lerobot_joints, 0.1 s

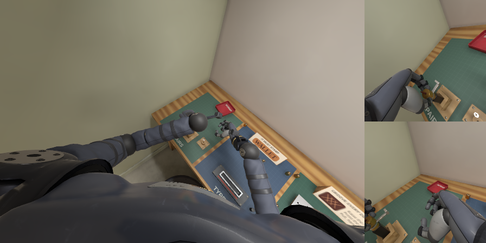R joints -13 16 -12 114 24 -41 47, 460 -113 120, 23 69 -68, 95 -31 0, 11, tips 17 28 107, 18 66 108, 6 43 74, -10 40 66, -22 39 60. L joints 28 12 -61 107 -8 -109 84, 450 39 142, 0 0 -100, -87 -49 0, 18, tips 15 -29 124, 24 -61 125, 6 -63 126, -10 -43 56, -22 -42 51. Torso joints 859. Base. Head 12 60. Camera 116 13 733, 49 10 -86, 21 -98 0
{"right_j1.pos": -13.5, "right_j2.pos": 15.6, "right_j3.pos": -11.5, "right_j4.pos": 113.7, "right_j5.pos": 23.8, "right_j6.pos": -40.8, "right_j7.pos": 46.6, "right_grip.pos": 12, "right_thumb_x.pos": 17.0, "right_thumb_y.pos": 28.1, "right_thumb_z.pos": 106.9, "right_index_x.pos": 17.5, "right_index_y.pos": 65.6, "right_index_z.pos": 107.9, "right_middle_x.pos": 6.1, "right_middle_y.pos": 43.4, "right_middle_z.pos": 74.4, "right_ring_x.pos": -10.2, "right_ring_y.pos": 40.1, "right_ring_z.pos": 66.0, "right_little_x.pos": -21.7, "right_little_y.pos": 38.7, "right_little_z.pos": 59.9, "left_j1.pos": 27.9, "left_j2.pos": 12.0, "left_j3.pos": -61.3, "left_j4.pos": 107.3, "left_j5.pos": -7.6, "left_j6.pos": -109.0, "left_j7.pos": 84.5, "left_grip.pos": 18, "left_thumb_x.pos": 15.0, "left_thumb_y.pos": -29.4, "left_thumb_z.pos": 124.4, "left_index_x.pos": 23.7, "left_index_y.pos": -61.2, "left_index_z.pos": 125.5, "left_middle_x.pos": 6.1, "left_middle_y.pos": -62.7, "left_middle_z.pos": 125.6, "left_ring_x.pos": -10.2, "left_ring_y.pos": -43.1, "left_ring_z.pos": 56.0, "left_little_x.pos": -22.0, "left_little_y.pos": -41.7, "left_little_z.pos": 50.8, "t1.pos": 858.6, "forward.pos": 0.0, "left.pos": 0.0, "turn_left.pos": 0.0, "pan.pos": 11.9, "tilt.pos": 59.7}

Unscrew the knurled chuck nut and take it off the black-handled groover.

{"right_j1.pos": -13.5, "right_j2.pos": 15.5, "right_j3.pos": -11.5, "right_j4.pos": 113.8, "right_j5.pos": 23.8, "right_j6.pos": -40.8, "right_j7.pos": 46.6, "right_grip.pos": 12, "right_thumb_x.pos": 17.0, "right_thumb_y.pos": 27.8, "right_thumb_z.pos": 106.7, "right_index_x.pos": 17.2, "right_index_y.pos": 64.9, "right_index_z.pos": 108.0, "right_middle_x.pos": 6.0, "right_middle_y.pos": 43.5, "right_middle_z.pos": 74.5, "right_ring_x.pos": -10.1, "right_ring_y.pos": 40.2, "right_ring_z.pos": 65.3, "right_little_x.pos": -21.4, "right_little_y.pos": 38.6, "right_little_z.pos": 59.9, "left_j1.pos": 28.0, "left_j2.pos": 12.7, "left_j3.pos": -61.6, "left_j4.pos": 107.9, "left_j5.pos": -7.0, "left_j6.pos": -107.9, "left_j7.pos": 83.3, "left_grip.pos": 18, "left_thumb_x.pos": 15.0, "left_thumb_y.pos": -28.4, "left_thumb_z.pos": 124.4, "left_index_x.pos": 23.7, "left_index_y.pos": -62.2, "left_index_z.pos": 125.5, "left_middle_x.pos": 6.1, "left_middle_y.pos": -63.6, "left_middle_z.pos": 125.6, "left_ring_x.pos": -10.8, "left_ring_y.pos": -42.7, "left_ring_z.pos": 55.8, "left_little_x.pos": -21.6, "left_little_y.pos": -41.7, "left_little_z.pos": 50.7, "t1.pos": 858.6, "forward.pos": 0.0, "left.pos": 0.0, "turn_left.pos": 0.0, "pan.pos": 11.9, "tilt.pos": 59.7}
